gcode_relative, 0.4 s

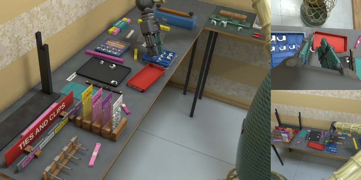R 630 -329 89, -43 35 -83, 41 90 17, 26. Base. Camera 343 949 841, 22 -77 -60, -94 -33 8

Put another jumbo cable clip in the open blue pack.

G91 G1 X-43.2 Y-40.3 Z-21.0 A5.2 B0.5 C16.3 S19.8
